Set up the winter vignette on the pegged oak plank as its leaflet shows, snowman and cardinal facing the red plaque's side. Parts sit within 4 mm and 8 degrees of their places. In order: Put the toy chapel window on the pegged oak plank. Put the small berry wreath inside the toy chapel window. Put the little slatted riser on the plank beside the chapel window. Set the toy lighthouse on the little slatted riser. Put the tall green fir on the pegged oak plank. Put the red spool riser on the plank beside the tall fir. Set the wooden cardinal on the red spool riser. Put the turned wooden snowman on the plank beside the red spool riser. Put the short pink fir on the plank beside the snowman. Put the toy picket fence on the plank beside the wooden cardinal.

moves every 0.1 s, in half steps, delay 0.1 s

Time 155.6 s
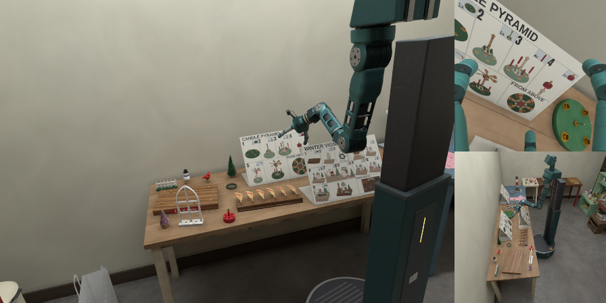C521 R583623613485564575597495524148t500416653i573542653m427542653e618604511

hold
R515502501499498497500t500506500i495497500m505497500
R539506505498494493500t500512500i490494500m510494500
R566512510497488489500i490494500m510494500
R590516513496482482500t500509500i491495500m509495500
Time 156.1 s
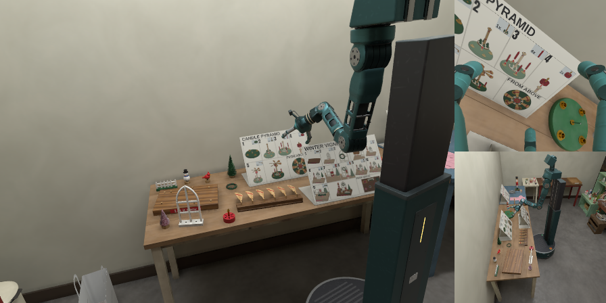C521 R590624614484566574595491528131t500426653i564537653m436537653e620604513

R604518516494478475500t500506500i491495500m509495500
R607518515492474472500t500505500i491495500m509495500
R601518515491478476500t500505500i491495500m509495500
R587516512493484483500t500507500i491495500m509495500
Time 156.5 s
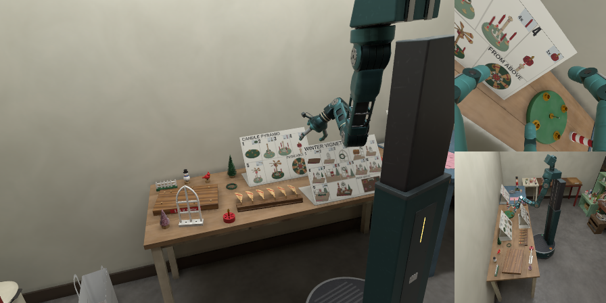C521 R612628617484572568586477545111t500433653i554531653m446531653e626601523

R559510507496490488500t500508500i491495500m509495500
Rt500508500i490494500m510494500
Rt500508500i490494500m510494500
R498500499t500508500i490494500m510494500
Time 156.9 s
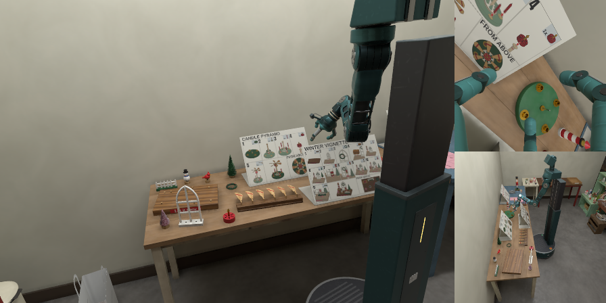C521 R620630618484574566583473550087t500443653i543525653m457525653e628599526

Rt500508500i490494500m510494500
Rt500508500i489494500m511494500
Rt500511500i489494500m511494500
Rt500512500i495497500m505497500
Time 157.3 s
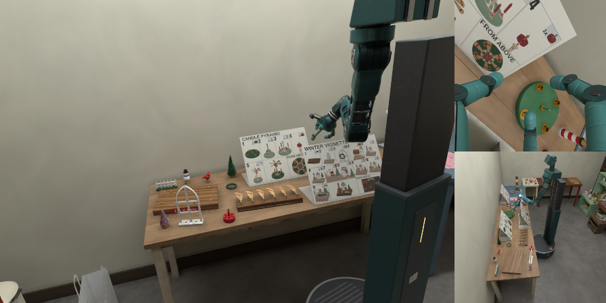C521 R620630618485574566583473549062t500453653i531518653m469518653e628599526

Rt500512500i495497500m505497500
Rt500513500 B500500503
Rt500504499i493496498m507496498 B500500511
Rt500511496i483490493m517490493 B500500523
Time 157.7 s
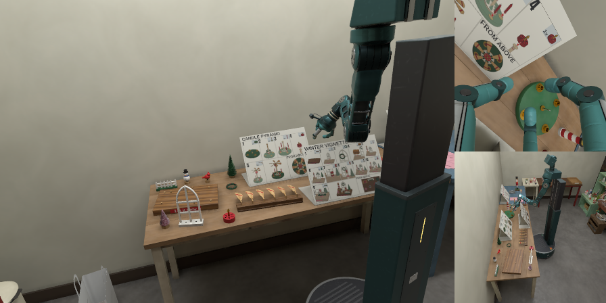C521 R618630617484574566582473550044t500468653i526515653m474515653e628599526

R497500501t500502499i499499499m501499499 B500500535
Rt500508498i494497498m506497498 B500500547
Rt500499502i509505503m492505503 B500500557
R496500498 B500500564
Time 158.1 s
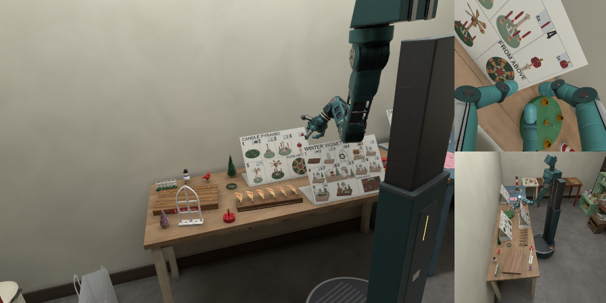C521 R600630615476574563575473561030t500474651i519511650m481511650e621599526

B500500570
Rm497502501 B500500575
B500500579
B500500579
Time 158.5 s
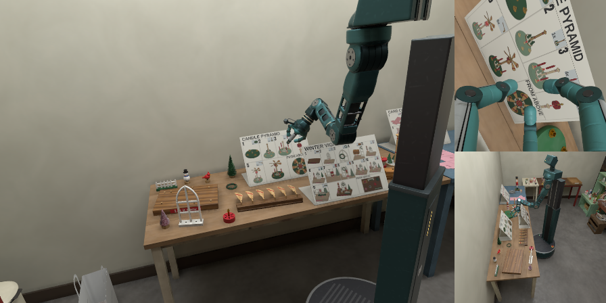C521 R570630605462574556560473575041t500471652i525514652m475514652e611599522

B500500578
B500500575
B500500571
B500500564
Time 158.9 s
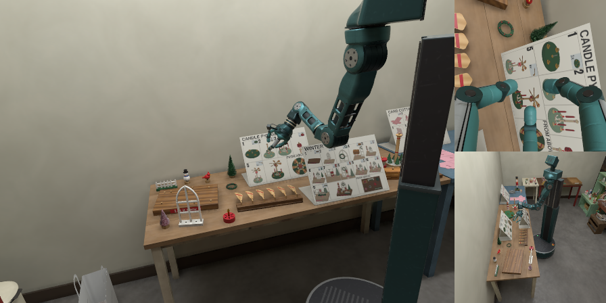C521 R543630588451574546542473587041t500471652i525515652m475514652e601599517

B500500556
B500500546
R501498502 B500500536
B500500524
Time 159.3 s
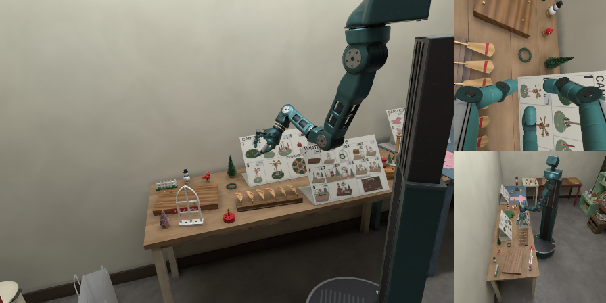C521 R528630575445574539529473592041t500471652i525515652m475514652e595599512

B500500512
R504500503 B503500507
B510500515
R498502501 B520501530
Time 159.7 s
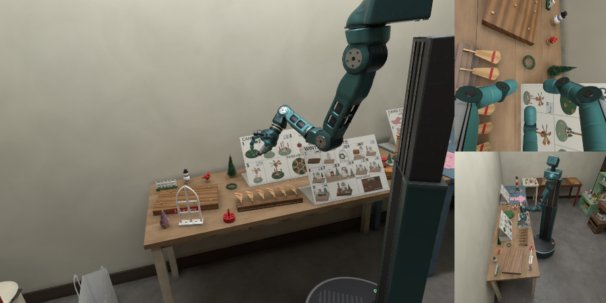C521 R525629572444574537526473593041t500471652i525515652m475514652e594599512

B530501546
R488504499 B538502556
B543502565
R495502498 B546503572
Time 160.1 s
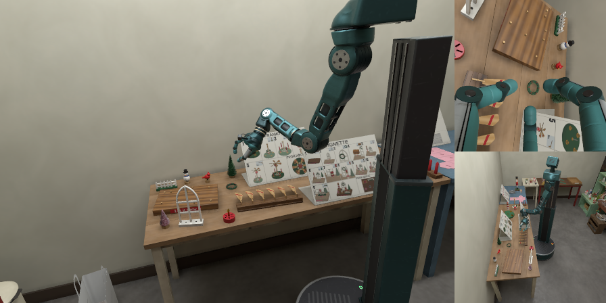C521 R494630558438574527510473596041t500471652i525515652m475514652e573599510

B548503575
R501498496 B548503574
B546503569
R500500498 B541503564
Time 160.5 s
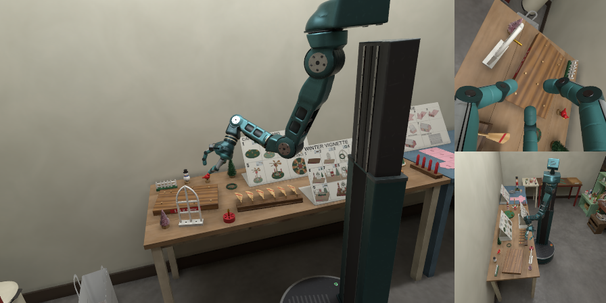C521 R460630531434574513489473596041t500471652i525515652m475514652e547599502

B536502555
B528502542
R506496502 B519501527
R508496504 B509501513
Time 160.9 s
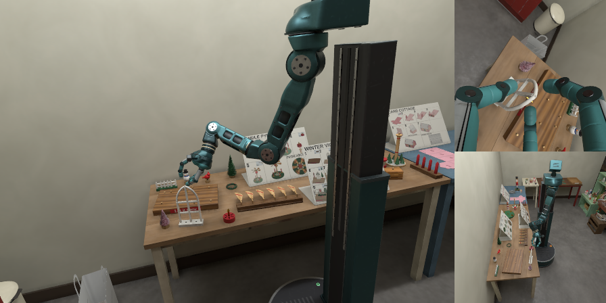C521 R441630511433574504476473593041t500471652i525515652m475514652e532599494

R508496506
hold
hold
hold
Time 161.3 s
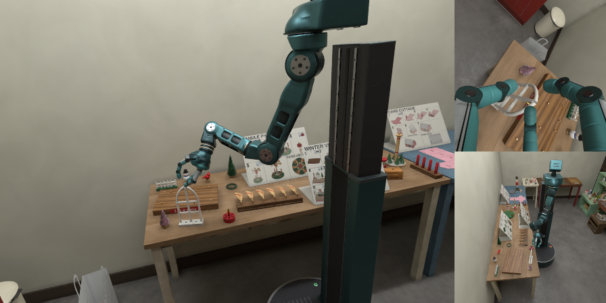C521 R442630512433574504476473593041t500471652i525515652m475514652e532599494

hold
R509506524506492496500 B500500500
R520510551510484492500
R516520561510484492500
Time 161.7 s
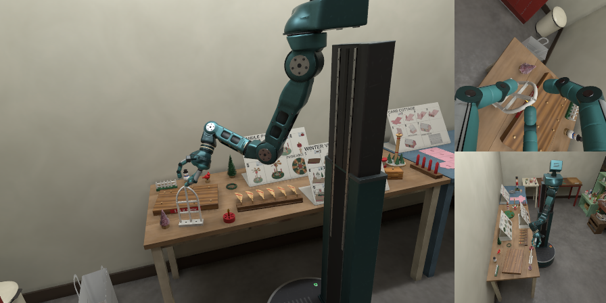C521 R443631515434575503472471591041t500471652i525515652m475514652e532599495

R506530554508490496500
R499522532504494498500
R498508510
hold
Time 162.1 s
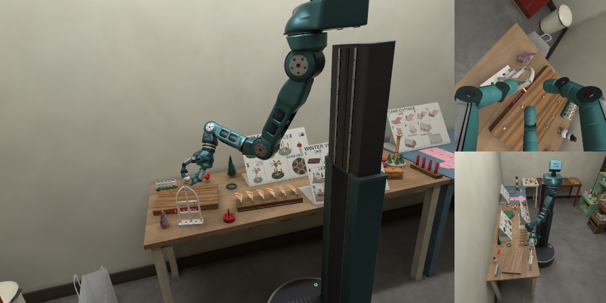C521 R444635524436576502464468588041t500471652i525515652m475514652e528596500

hold
hold
hold
R486518503
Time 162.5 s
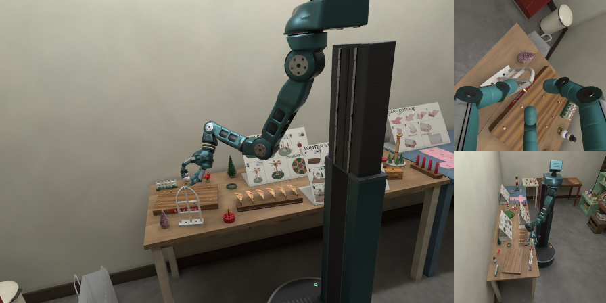C521 R445635524436577502464468588041t500471652i525515652m475514652e528596500

R472536505
R468538503
R472532503t500503500i499499500m502499500
R480524501t500505500i497498500m504498500
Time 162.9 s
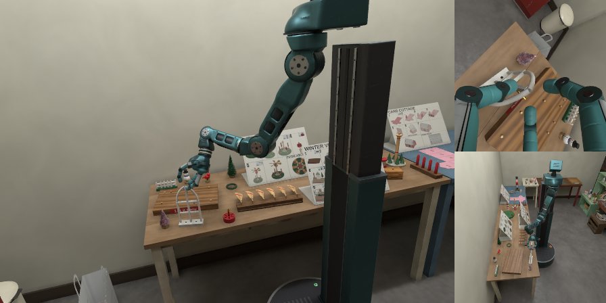C521 R439642524436577502464468588041t500472652i525514652m475514652e524594502

R488516502t500505500
R494508500i497498500m504498500
Rt500501500i500500501m501500500
Rt500504498i495497498m505497498
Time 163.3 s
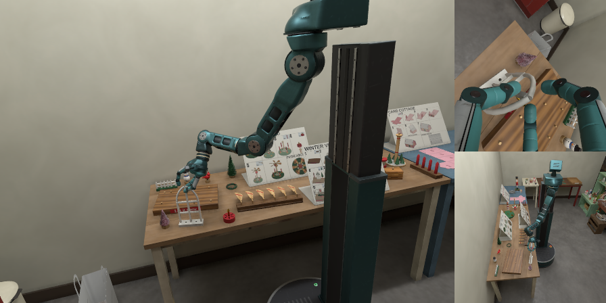C521 R437645524436577502464468588031t500477652i522513652m480512652e523593502

Rt500502500i499499500m501499500
Rt500504500i496498500m503498500
Rm502499501
Rt500504501i497498501m503498501
Rt500504500i496498500m504498500
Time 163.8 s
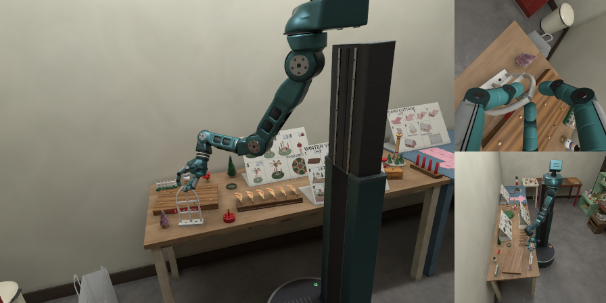C521 R437645525436577502464468588023t500481652i518511652m483510652e523593502

Rt500505500i496498500m504498500
Rt500505500i495497500m505497500
Rt500505500
Rt500505500i496497500m504497500
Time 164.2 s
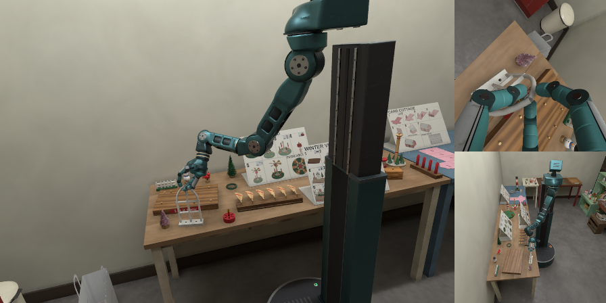C521 R437645524436577502464468588014t500486653i514508653m487508653e523593502

Rt500500499i495497500m500500499
Rt500499499m500500499
Rt500506497i494497496m508496496
Rt500511496i491495494m513492494
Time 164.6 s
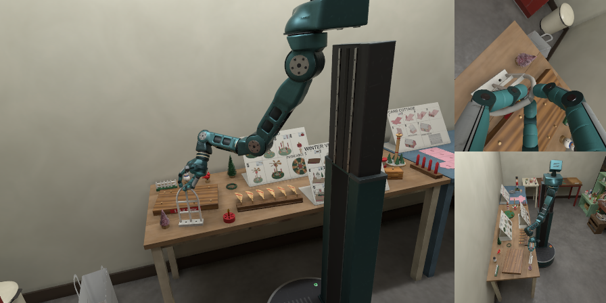C521 R437644524436576502464468588010t500487652i511506653m487507652e523593502

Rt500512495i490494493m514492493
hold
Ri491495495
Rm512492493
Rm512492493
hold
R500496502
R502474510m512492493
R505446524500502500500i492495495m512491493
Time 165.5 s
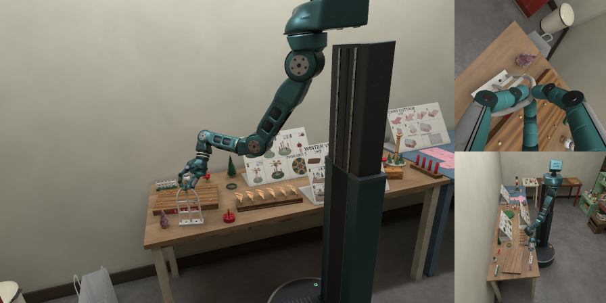C521 R437644525436577502464468588008t500489652i510506651m488507653e523593503

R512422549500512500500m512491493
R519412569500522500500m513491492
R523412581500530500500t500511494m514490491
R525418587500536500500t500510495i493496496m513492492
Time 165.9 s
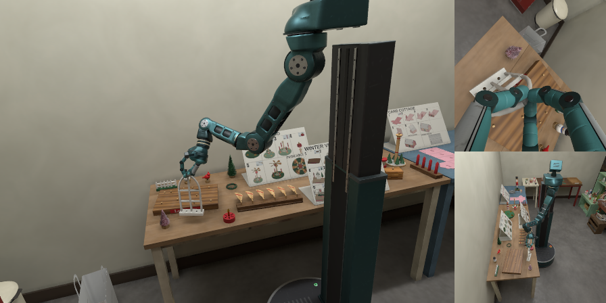C521 R440627536436577509474468591000t500491651i504502648m492504651e523591508

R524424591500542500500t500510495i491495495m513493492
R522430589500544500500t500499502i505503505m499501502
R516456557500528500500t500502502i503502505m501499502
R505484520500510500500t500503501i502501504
